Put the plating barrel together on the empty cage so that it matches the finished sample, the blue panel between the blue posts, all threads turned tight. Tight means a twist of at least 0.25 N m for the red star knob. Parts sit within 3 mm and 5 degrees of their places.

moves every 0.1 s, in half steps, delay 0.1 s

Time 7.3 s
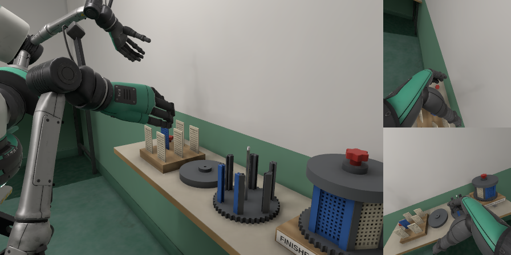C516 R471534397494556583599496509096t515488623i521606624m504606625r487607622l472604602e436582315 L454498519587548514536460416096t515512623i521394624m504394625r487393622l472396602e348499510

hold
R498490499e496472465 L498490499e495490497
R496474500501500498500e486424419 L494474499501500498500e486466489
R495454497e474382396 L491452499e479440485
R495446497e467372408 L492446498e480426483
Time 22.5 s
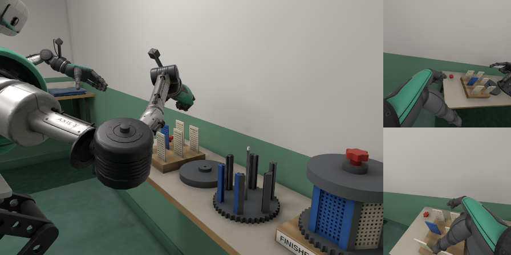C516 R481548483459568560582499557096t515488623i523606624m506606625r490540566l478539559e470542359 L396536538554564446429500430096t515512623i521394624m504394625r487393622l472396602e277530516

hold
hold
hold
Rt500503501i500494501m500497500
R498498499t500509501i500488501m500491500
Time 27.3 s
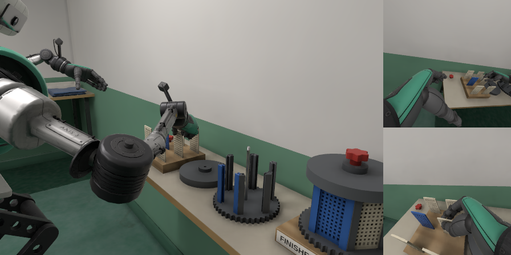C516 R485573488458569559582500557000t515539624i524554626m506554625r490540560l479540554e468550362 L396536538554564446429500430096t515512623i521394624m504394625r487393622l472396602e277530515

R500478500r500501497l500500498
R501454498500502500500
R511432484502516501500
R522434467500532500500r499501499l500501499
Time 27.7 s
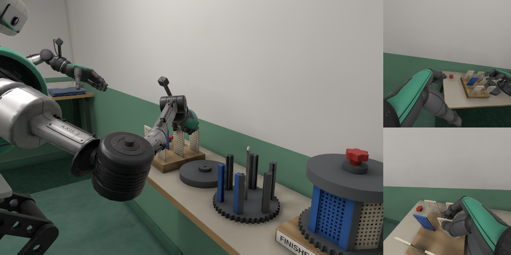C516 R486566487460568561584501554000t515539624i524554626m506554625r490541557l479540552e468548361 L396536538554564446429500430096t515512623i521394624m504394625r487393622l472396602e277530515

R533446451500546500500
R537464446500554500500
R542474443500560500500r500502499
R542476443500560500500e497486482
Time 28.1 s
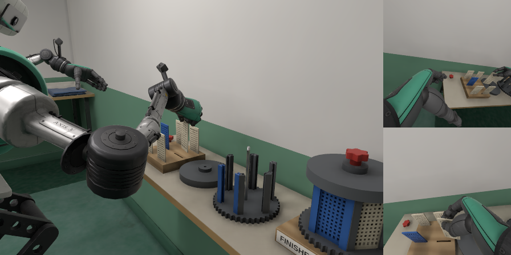C516 R494558477484569571598500522000t515539624i524554626m506555625r490542556l478541551e467544354 L396536537554564446429500430096t515512623i521394624m504394625r487393622l472396602e277530515

R542476444500560500500e500490492
R542476444500560500500e505496506
R543474446500562500500e508504517
R543476446500562500500
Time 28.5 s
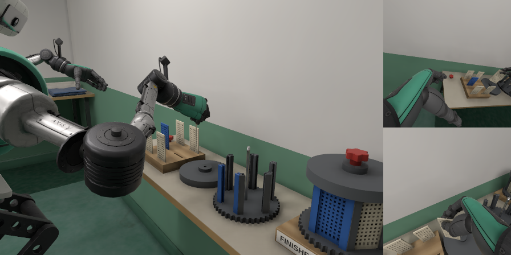C516 R505552466514568572598500480000t515539624i524554626m506555625r490543556l478542551e468542354 L396536538554564446429500430096t515512623i521394624m504394625r487393622l472396602e277531516

R541478447498560499500
R543478448498560499500
R542478450498560499500
R544478450500562500500
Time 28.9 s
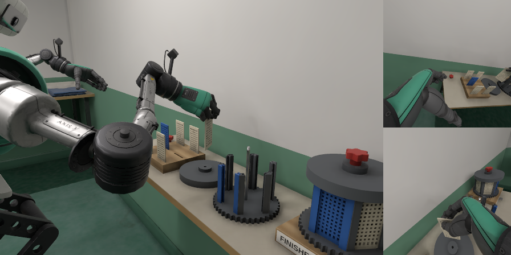C516 R515548455542568560582500442000t515539624i524554626m506555625r490543556l478542551e470545361 L396536538554564446429500430096t515512623i521394624m504394625r487393622l472396602e277530516

R544478450500562500500
R541478454499558502500e516490551
R534482464498548501500e523446528
R527484472498538499500e526404505
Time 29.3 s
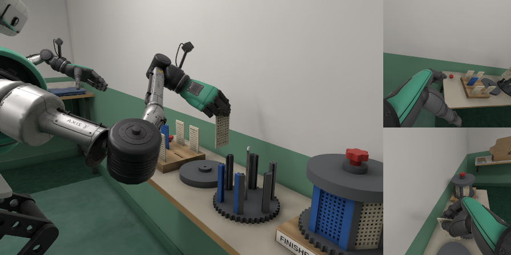C516 R524543445563568537551500414000t515539624i524554626m506555625r490543556l478542551e473542370 L396536538554564446429500430096t515512623i521394624m504394625r487393622l472396602e277530516

R525488472498532499500t500508498e520386497
R526488470499532502500e511388499
R529486467499536502500e505392512
R532484463499542502500e500402521
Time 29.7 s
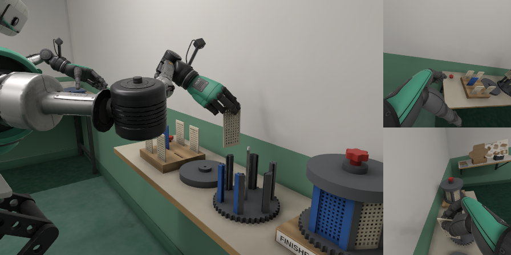C516 R530541439570568521529499404000t514539624i523553626m506555625r490543556l478542551e476520371 L395536538554564446429500430096t515512623i521394624m504394625r487393622l472396602e277530515

R531484465500540500500e496418526
R525490472500534500500e496446526
R516494480500522500500e498470520
Re499486510
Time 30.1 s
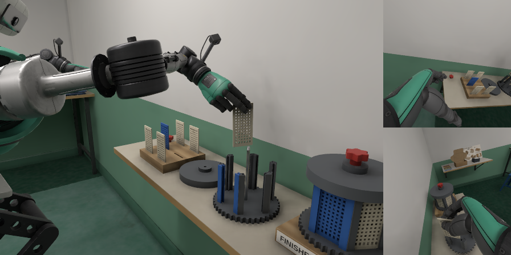C516 R535539433573568507510500400000t514539624i523553626m506555625r490543556l478542551e475508375 L396536538554564446429500430096t515512623i521394624m504394625r487393622l472396602e277530516

R502498499
hold
hold
R500502500499506504500
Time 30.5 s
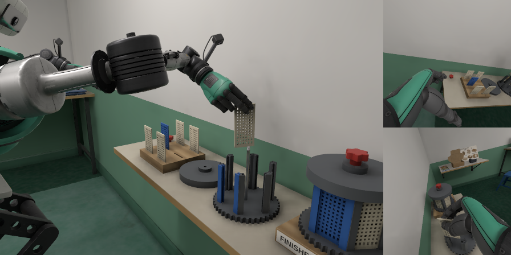C516 R535539433573568506509500400000t514539624i523553626m506555625r490543556l478542551e475507376 L396536538554564446429500430096t515512623i521394624m504394625r487393622l472396602e277530515

R501504498500510506500e499488516 Le500502500
R502504501501508504500
hold
Rt502509497i499494497
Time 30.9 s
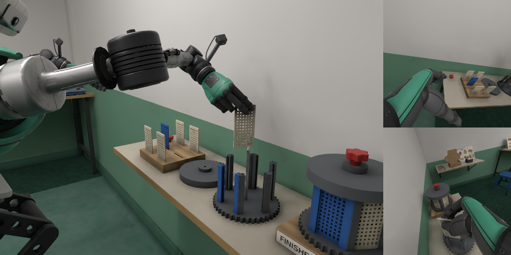C516 R535540433571570503504500400000t514539625i523553626m506555625r490543556l478542551e475505378 L396536538554564446429500430096t515512623i521394624m504394625r487393622l472396602e277530515

R499498498
hold
hold
hold
R500498500500488500500
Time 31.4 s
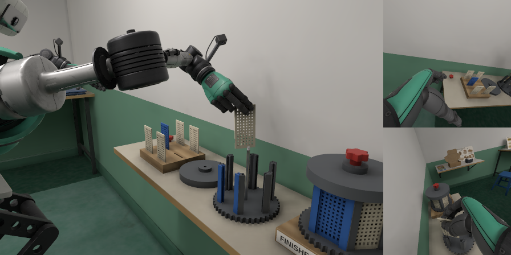C516 R535540433571570503504500400000t515539624i524553625m506555625r490543556l478542551e475505378 L396536538554564446429500430096t515512623i521394624m504394625r487393622l472396602e277530515

R501498498500474500500
R500498494500458500500
R500496492500450500500
R502496494500444500500e479512417
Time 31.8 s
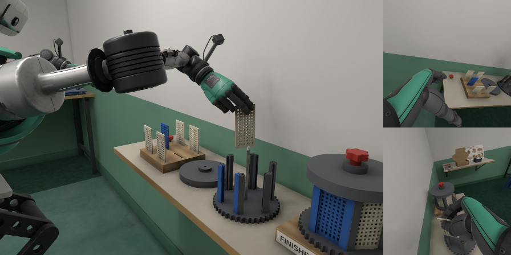C516 R535540433569570517524500403000t515539624i524553625m506555625r490543556l478542551e473507367 L396536538554564446429500430096t515512623i521394624m504394625r487393622l472396602e277530516

R501496496500444500500
R501496498500454500500
R501496498501466498500
R501496498501480498500
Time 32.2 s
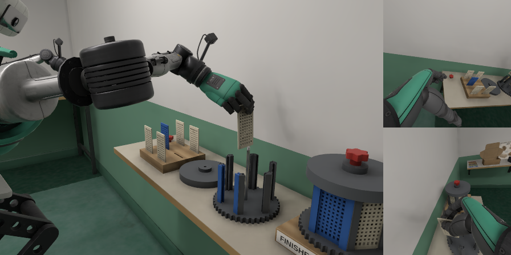C516 R535539433559570539556500417000t515539624i524553625m506555625r490543556l478542551e470511353 L396536538554564446429500430096t515512623i521394624m504394625r487393622l472396602e277531516

hold
hold
hold
hold
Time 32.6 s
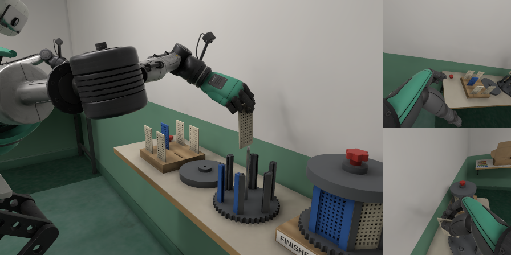C516 R535539433557570543561499421000t515539624i524553625m506555625r490543556l478542551e469511351 L396536538554564446429500430096t515512623i521394624m504394625r487393622l472396602e277531516

R500500500e504516501 Le502500501
Re506528502 Le502500501
Re503532503
Ri498494498m500495497e503532503
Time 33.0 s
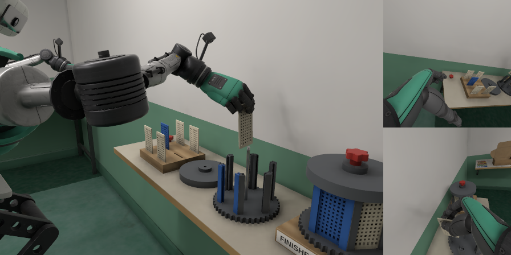C516 R535539433557570543561500421000t515539624i524553625m506555625r490543556l478542551e470516352 L396536538554564446429500430096t515512623i521394624m504394625r487393622l472396602e277531516

Re502530501
Re502530501
Re503530505
Re503534505
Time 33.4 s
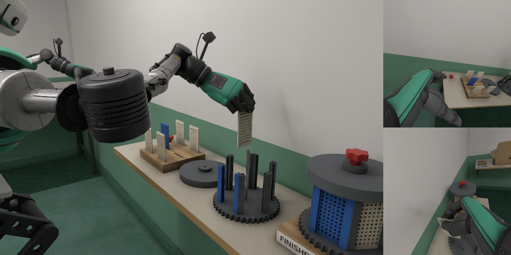C516 R535539433557570543561500420000t515539624i523553625m506554625r490543556l478542551e470522352 L396536538554564446429500430096t515512623i521394624m504394625r487393622l472396602e277531516

Re502534507
Re503534511
Re502538513
Re501540511
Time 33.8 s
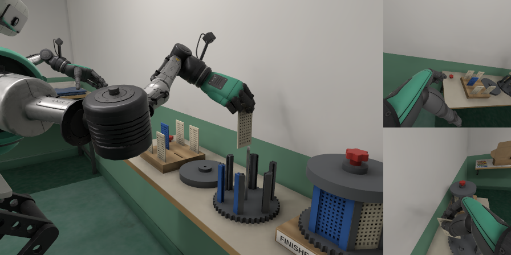C516 R535539433557570543561500420000t515539624i523553625m506554625r490543556l478542551e471529354 L396536538554564446429500430096t515512623i521394624m504394625r487393622l472396602e277531516

Re500544515
Re499548518
Re497554524
Re496560528
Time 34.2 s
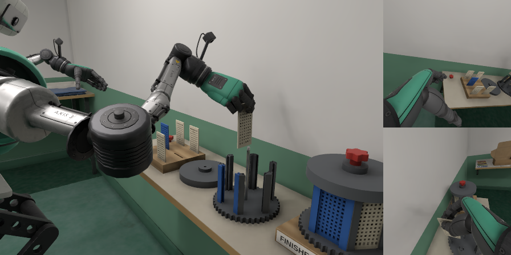C516 R535539433557570543561500421000t515539624i523553625m506554625r490543556l478542551e470538357 L396536538554564446429500430096t515512623i521394624m504394625r487393622l472396602e277530515

Rm500496498e494564536
R499500502e492566541
Re488568549
Re484568556
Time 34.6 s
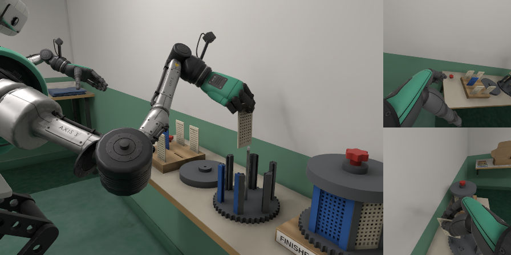C516 R535539433557570543561500421000t515539624i523553625m507554625r490543556l478542551e468551365 L396536538554564446429500430096t515512623i521394624m504394625r487393622l472396602e277531516

Re480566561
Re476562566
Re477552562
hold
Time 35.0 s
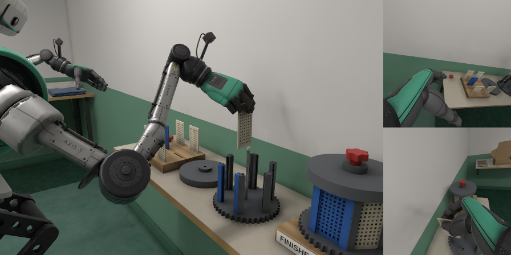C516 R535539433557570543561500421000t515539624i523553625m507554625r490543556l478542551e463563377 L396536538554564446429500430096t515512623i521394624m504394625r487393622l472396602e277530516

R500500500
hold
hold
hold
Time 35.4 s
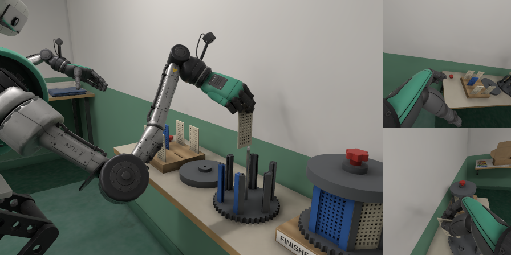C516 R535539433557570543561500420000t515539624i523553625m507554625r490543556l478542551e463564379 L396536538554564446429500430096t515512623i521394624m504394625r487393622l472396602e277531516

R498500501500512500500
R496500501500524500500
R495502503502534501500
R497502503502540501500e495506574
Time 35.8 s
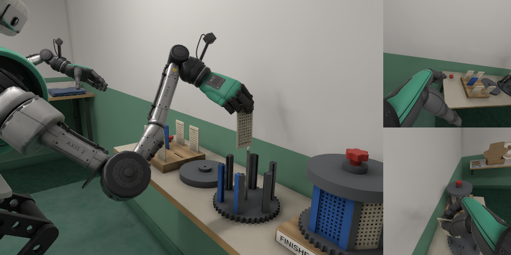C516 R535539433562570535549500413000t515539624i523553625m507554625r490543556l478542551e464563383 L396536538554564446429500430096t515512623i521394624m504394625r487393622l472396602e277531516

R497504503502544501500e475522614
R496506505499546502500e460522630
R495506503499548502500e461506618
R497504503500546500500e467490599
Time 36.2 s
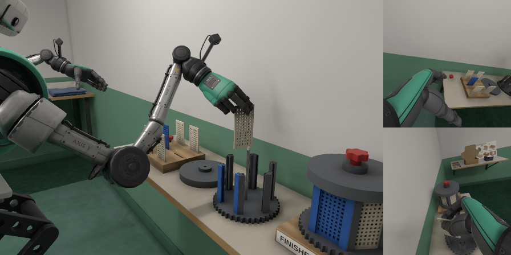C516 R535540432570571512516501401000t515539624i523553625m507554625r490543556l478542551e457566405 L396536538554564446429500430096t515512623i521394624m504394625r487393622l472396602e277530516

R498504501500540500500e475486576
R498504501498530499500e481484557
R498504501498518499500
R500500500
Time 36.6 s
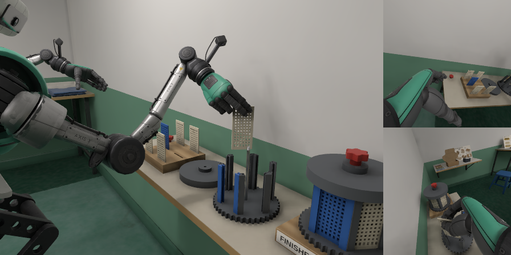C516 R534541433571570500499500400000t515539624i523553625m507554625r490543556l478542551e453564417 L396536538554564446429500430096t515512623i521394624m504394625r487393622l472396602e277530515

hold
hold
hold
R502502499502494501500
R502506499506490502500
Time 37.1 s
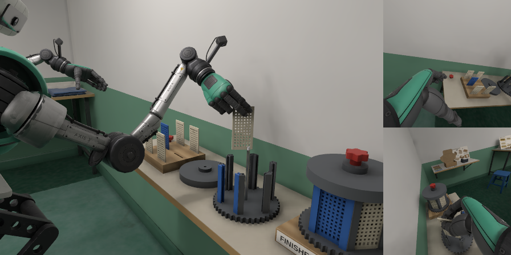C516 R534541432571570499499500400000t515539624i523553625m507554625r490543556l478542551e453564417 L396536538554564446429500430096t515512623i521394624m504394625r487393622l472396602e277530515

R501514496
R501518498502496501500
R500514500
hold
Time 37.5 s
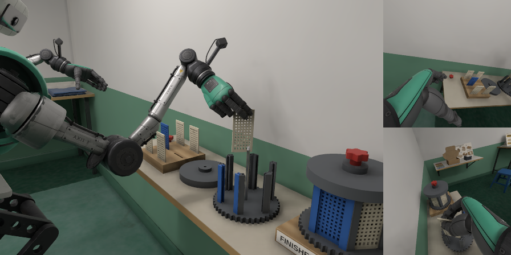C516 R535544432571571504503503400000t515539624i523553625m507554625r490543556l478542551e451566415 L396536538554564446429500430096t515512623i521394624m504394625r487393622l472396602e277530515

hold
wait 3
R500500500501500498500
R500502500
R500506500
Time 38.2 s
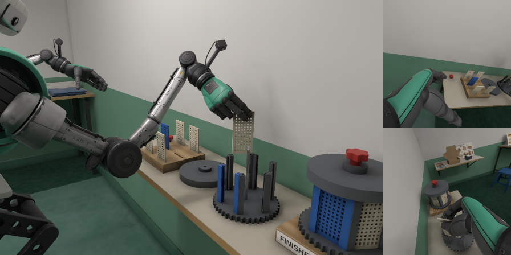C516 R535544432571570505504503400000t515539624i523553625m507554625r490543556l478542551e451567415 L396536538554564446429500430096t515512623i521394624m504394625r487393622l472396602e277530515

R500508500
R498510499t503509497i499495498m499497499
R498510499
R500508500
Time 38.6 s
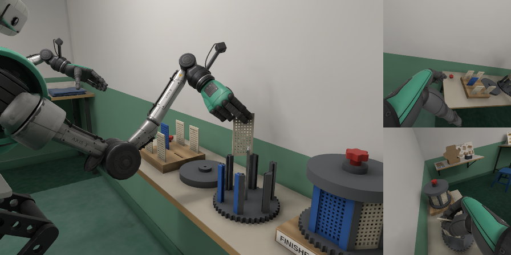C516 R535546432571570505504503400000t515539624i523554626m506555625r490543556l478542551e450568415 L396536538554564446429500430096t515512623i521394624m504394625r487393622l472396602e277530515

hold
hold
hold
R498516499
R498534499
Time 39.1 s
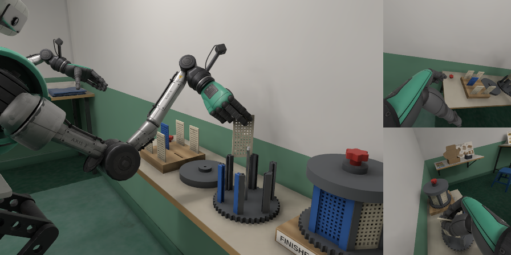C516 R535548432571570505503503400000t515539624i523554626m506555625r490543556l478542551e450568415 L396536538554564446429500430096t515512623i521394624m504394625r487393622l472396602e277530515

R501554498
R501564498
R500570500
R500568500
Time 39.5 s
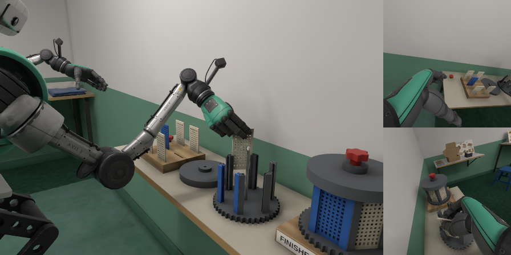C516 R535560432571570505504503400000t515539624i523554626m506555625r490543556l478542551e445574412 L396536538554564446429500430096t515512623i521394624m504394625r487393622l472396602e277530515

R500558500
R500546500
R500534500
R500524500
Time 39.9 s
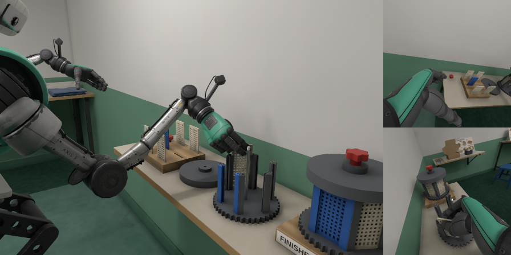C516 R535571432571570504503503400000t515539624i523554626m506555625r490543556l478542551e442578410 L396536538554564446429500430096t515512623i521394624m504394625r487393622l472396602e277530515

R500514500
Rt501509497i499494498m500496498
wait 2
Rt501504499i499497499m500498499
R500496500t501500500i499500500m499500500
Rt500499500i500501500m500501500
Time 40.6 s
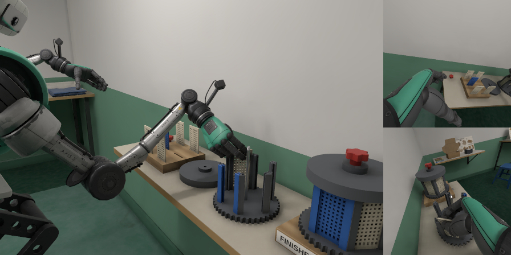C516 R535572432571570505503503400001t515539624i524554626m506555625r490543556l478542551e441578410 L396536538554564446429500430096t515512623i521394624m504394625r487393622l472396602e277530515

R500492500t500499500i500502500m500502500
R500480500t500498500i500502500m500503500
R496464501500496500500t500497500i500503500m500503500
R482452511498482499500t500492500i500509500m500508500r500499504l500499502
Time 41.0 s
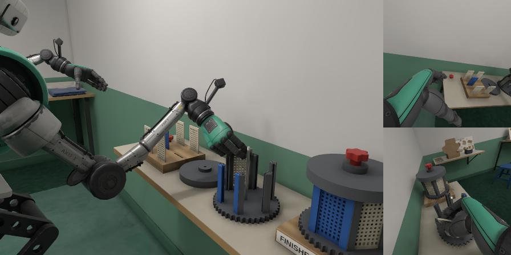C516 R535569432571570505504503400005t515537625i523556626m506558625r490543556l478542551e442577411 L396536538554564446429500430096t515512623i521394624m504394625r487393622l472396602e277530515

R465450521498466501500t500492500i500509500l500498505e492514483
R451466531498454501500r500498507l500499504e479528471
R446486534498448499500
R446502536498444499500r500501503l500500502
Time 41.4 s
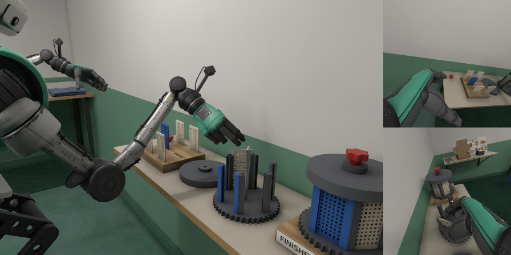C516 R526561439567571524532502405021t515529625i523565626m506565625r490541563l478540556e439582406 L396536538554564446429500430096t515512623i521394624m504394625r487393622l472396602e277531516

R447504537498444499500r500500502
R447504539498444499500r500500502e482524442
R447502539498444499500r500499502l501500502e499516427
R447504539498442501500e500512431
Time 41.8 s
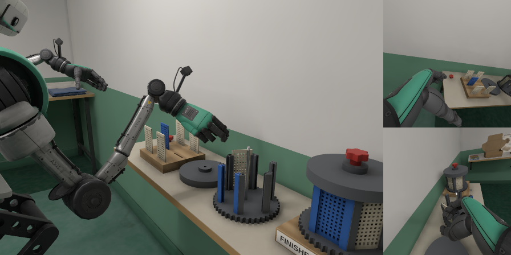C516 R516562446555571544562500422022t515528625i523566626m506565625r490541565l478540557e434587395 L395536538554564446429500430096t515512623i521394624m504394625r487393622l472396602e277531516

R447504539498442501500e488512450
R447504539498444501500l500499501e482512461
R449502539498444499500e483508466
R449502539498444499500e488506469
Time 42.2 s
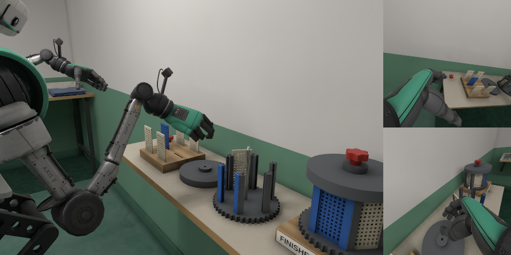C516 R504563454534572560587499451022t515528625i523566626m506565625r490540566l479539559e432589386 L396536538554564446429500430096t515512623i521394624m504394625r487393622l472396602e277530516

R451504540498444501500e493504473
R450504542498444501500e499502477
R450504544499444502500e505496476
R450502542500444500500e515492471
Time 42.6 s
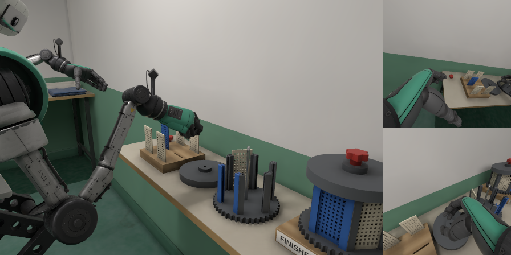C516 R492563462509573568599499488022t515528625i523566626m506565625r490540566l478539559e431590381 L396536538554564446429500430096t515512623i521394624m504394625r487393622l472396602e277530516

R450502542500444500500e521490477
R452504542498442501500e522490488
R452504544498444501500
R453502545498446501500
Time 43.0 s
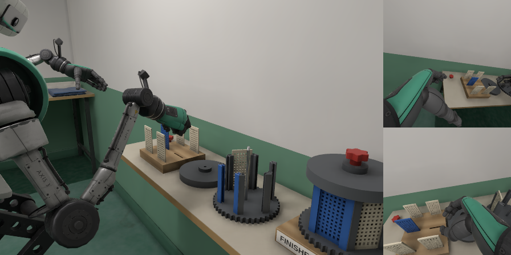C516 R481564471482574565596499527022t515528625i523566626m506565625r490540566l478539559e435588379 L396536538554564446429500430096t515512623i521394624m504394625r487393622l472396602e277530516

R455506541498450501500
R468512530500462500500
R482518518500476500500
R493514508
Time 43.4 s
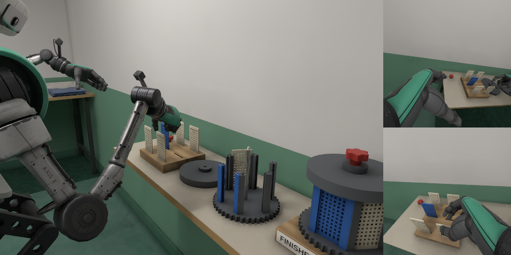C516 R471566477464574556584499555022t515528625i523566626m506565625r490540566l478539559e438586380 L396536538554564446429500430096t515512623i521394624m504394625r487393622l472396602e277531516

hold
hold
hold
R500514500t500506500i500494500m500495500
R500526500
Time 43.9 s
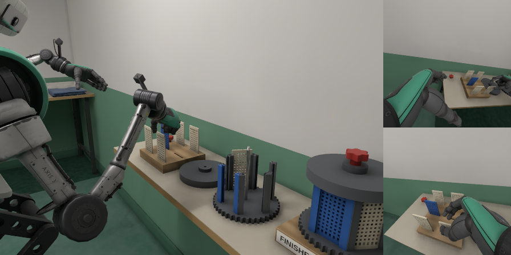C516 R471567478462574555582499557022t515528625i523565626m506565625r490540566l478539559e437587380 L396536538554564446429500430096t515512623i521394624m504394625r487393622l472396602e277530516

R500530500t500506500i500493500m500495500
R500524500t500505500i500493500m500495500
R500516500t500505500i500493500m500495500
Rt500505500i500493499m500495500
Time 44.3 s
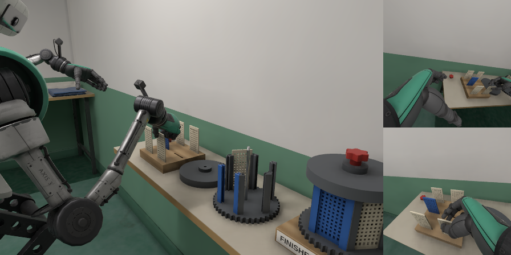C516 R471573478462574555582500557006t515536625i524557626m506558626r490540566l478539559e435588378 L396536538554564446429500430096t515512623i521394624m504394625r487393622l472396602e277530516

Rt500505500i500495499m500495500
Rt500502499i500497499
Rt500506498i499496499m500499499
Rt501511496i498494498m500498498r500500497l501500497
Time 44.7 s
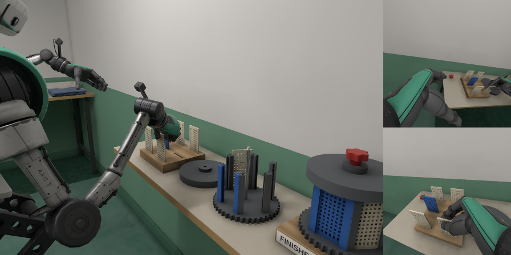C516 R471573478462574555582500557001t515537625i524553626m506554626r490540566l478539559e435588377 L396536538554564446429500430096t515512623i521394624m504394625r487393622l472396602e277530516

Rm500498498
Ri499493498m500496498r500500497
Rr500500497l501501497
hold
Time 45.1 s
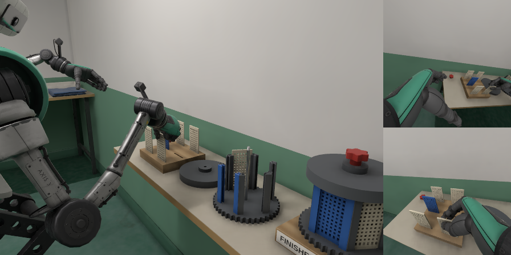C516 R471573478462574555582500557000t515538625i525553626m506554625r490540562l479539556e435588377 L396536538554564446429500430096t515512623i521394624m504394625r487393622l472396602e277530516

Rr500500497
R500488500r500500497l500500498
R498466499
R508444488500506500500
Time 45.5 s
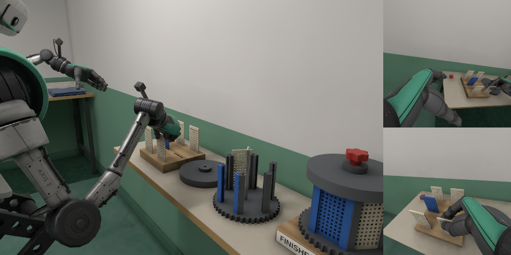C516 R471571478462574555582500557000t515538625i525553626m506554625r490540559l479540553e436587379 L396536538554564446429500430096t515512623i521394624m504394625r487393622l472396602e277531516

R527430466500516500500m500497499r500501498l500501499
R549430441500530500500
R565442421500542500500
R575454409500548500500m499496498r499501499l500501499
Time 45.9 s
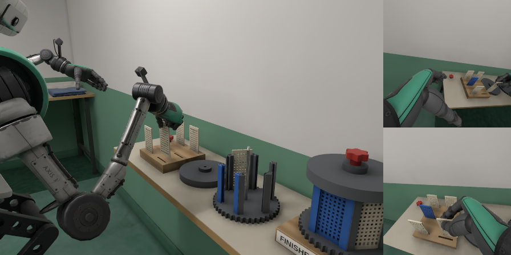C516 R478559471471574560590500544000t515538625i525552626m507554626r491541557l479541552e441585378 L396536538554564446429500430096t515512623i521394624m504394625r487393622l472396602e277530516

R580458405500550500500
R580460405500552500500
R580460405500552500500t502510497r500502499
R580460405500552500500
